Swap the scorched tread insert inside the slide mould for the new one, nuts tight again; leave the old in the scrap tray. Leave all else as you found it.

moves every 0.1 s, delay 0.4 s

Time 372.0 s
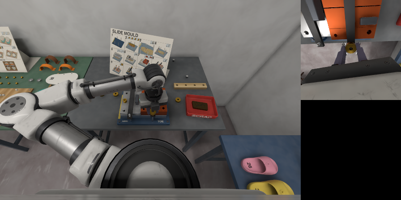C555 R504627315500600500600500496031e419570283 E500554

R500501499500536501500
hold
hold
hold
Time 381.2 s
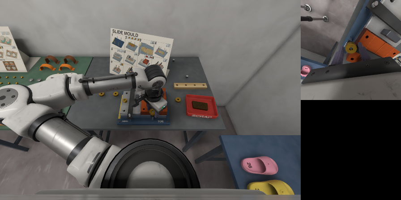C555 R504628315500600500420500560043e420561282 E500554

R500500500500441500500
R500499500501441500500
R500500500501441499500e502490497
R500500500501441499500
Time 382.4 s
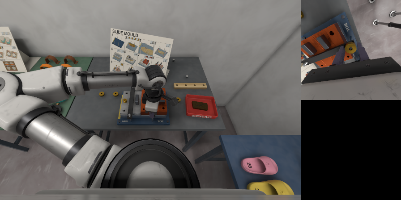C555 R504628315500600500480500402031e422551281 E500554

R500500499500524500500
R500500499499548500500e498509501
R500500500499558500500
R500500500499559500500
R500500500499559501500e499510503
R500500500499559501500
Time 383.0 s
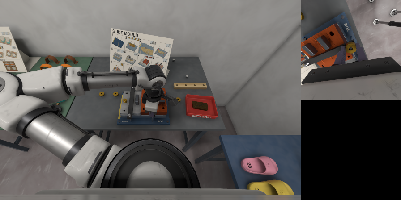C555 R504628315500600500460500409031e421553281 E500554

R500500500499559501500e500507503
R500500500500559501500
R500500500500559501500e500507502
R500500500500559501500
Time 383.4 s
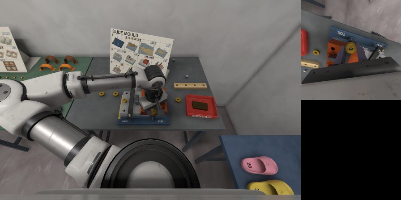C555 R504628315501600500405501470031e420558281 E500554

R500500500500559501500e501506503
R500500500500559501500
R500500500500559501500
R500500500501559501500e501505502
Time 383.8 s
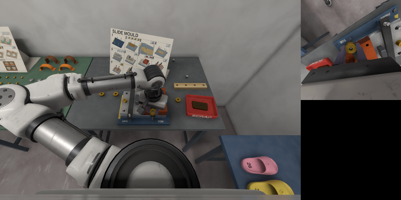C555 R504627315501600500414501551031e420561282 E500554

R500500500501559501500
R500500500501559501500
R500500500500559501500e500505502
R500500499500559501500
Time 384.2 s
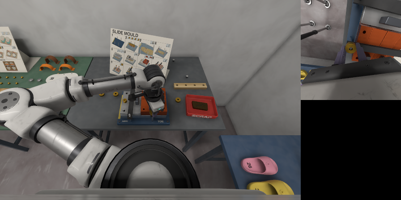C555 R504628315501600499481501598031e420565282 E500554

R500500499500559500500
R500500499500559500500e500506500
R500500499500559500500
R500500499500559500500e500505500
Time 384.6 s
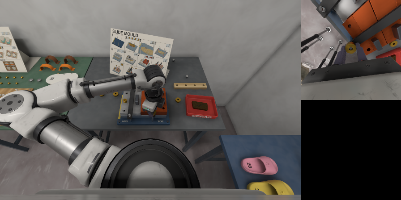C555 R504628315500600499561500579031e420568282 E500554

R500500499500559501500
R500500499500559501500
R500500499500559501500e500505501
R500500499500555501512
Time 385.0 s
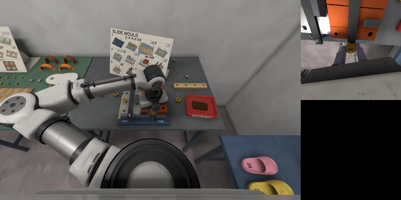C555 R504628315500600500600500507031e419570283 E500554

R500500499500535501500
R500500499500514501500
hold
hold
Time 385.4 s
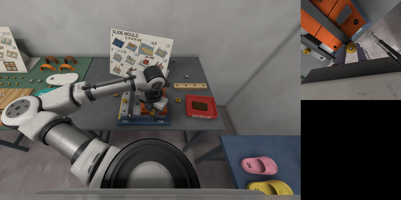C555 R504628315501600500571499430031e419573283 E500554

hold
R500500501500496500500
R500500500500476500500e499494499
R500500500500453500500
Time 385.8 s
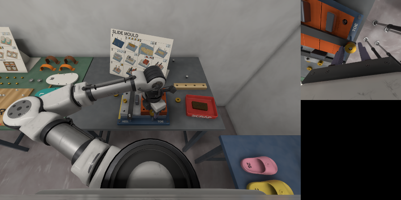C555 R504628315500600500555500416043e419574283 E500554

R500500500500441500500
R500499500501439500500e500494500
R500500500501439500500
R500500500501440499500e500493498
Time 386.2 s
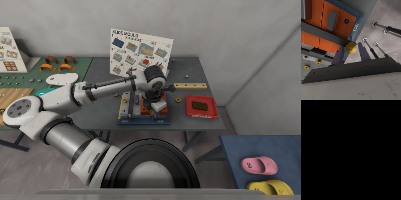C555 R504628315500600500572500431043e420571283 E500554

R500501500500440499500
R499500500500439500500e501492500
R500500500500439500500
R500500500500439500500e499493499
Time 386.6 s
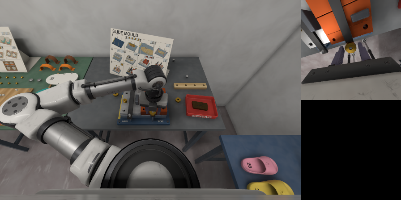C555 R504628315500600500599500511043e419570283 E500554

R500500500500439499500
R500500500500439500500e500489499
R500500500500440500500
R500500500500440500500
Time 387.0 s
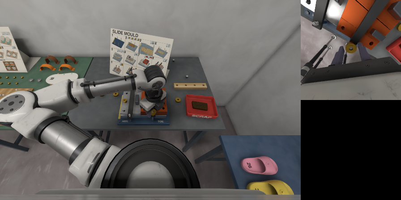C555 R504628315500600500556500583043e420567283 E500554

R500499500501439500500e502492500
R500499500501439500500
R500500500500439500500e500491499
R500500500500443499460
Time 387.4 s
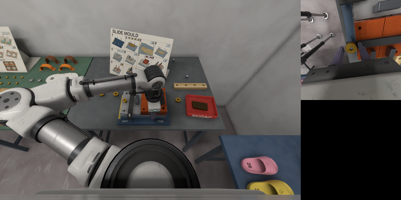C555 R504628315500600500473500596043e420564282 E500554

R500500500500464500460
R500500500500486500460
hold
hold
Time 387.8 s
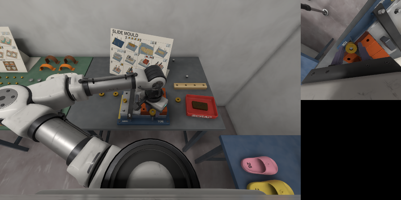C555 R504628315500600500409500541043e420560282 E500554

R500500500500500500469
Re501496500
hold
hold
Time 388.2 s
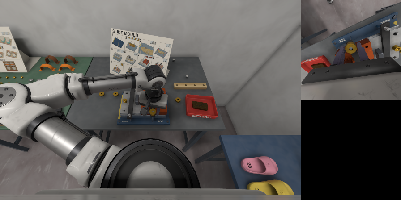C555 R504628315500600500402500520031e420560282 E500554

hold
hold
R500500500500525500500
R500501500500549500500
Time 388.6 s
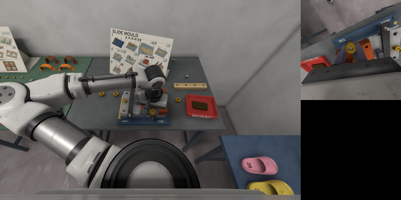C555 R504628315500600500402500520031e420559282 E500554

R500501500500561500500e500510501
R500501500499561500500
R500501500499561501500e500505502
R500501500500562501500
R500501500500562501500
